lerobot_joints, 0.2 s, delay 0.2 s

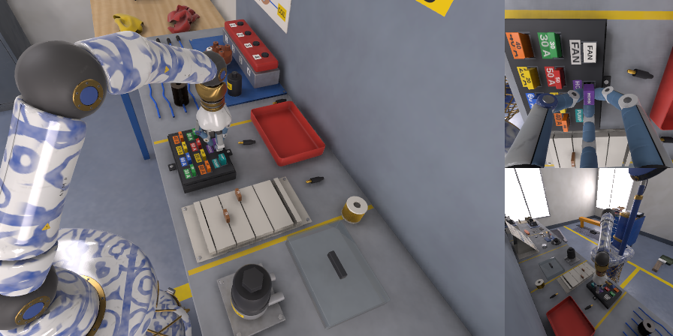R joints -47 33 4 88 0 56 67, 393 407 67, 1 7 -100, 96 -28 -1, 12, tips 0 -15 146, 13 8 146, -10 6 145. Torso joints 478. Camera 384 -188 677, 13 62 -77, 99 -14 5
{"j1.pos": -46.7, "j2.pos": 33.0, "j3.pos": 4.2, "j4.pos": 87.7, "j5.pos": -0.2, "j6.pos": 55.7, "j7.pos": 66.6, "grip.pos": 8, "thumb_x.pos": 0.0, "thumb_y.pos": -14.6, "thumb_z.pos": 146.3, "index_x.pos": 13.1, "index_y.pos": 7.7, "index_z.pos": 146.4, "middle_x.pos": -10.4, "middle_y.pos": 6.2, "middle_z.pos": 144.9, "t1.pos": 477.9}

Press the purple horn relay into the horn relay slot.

{"j1.pos": -46.7, "j2.pos": 33.4, "j3.pos": 4.2, "j4.pos": 87.7, "j5.pos": -0.2, "j6.pos": 55.4, "j7.pos": 66.6, "grip.pos": 0, "thumb_x.pos": 1.0, "thumb_y.pos": 3.3, "thumb_z.pos": 137.2, "index_x.pos": -6.9, "index_y.pos": -10.3, "index_z.pos": 131.4, "middle_x.pos": 3.6, "middle_y.pos": -1.8, "middle_z.pos": 136.9, "t1.pos": 477.7}
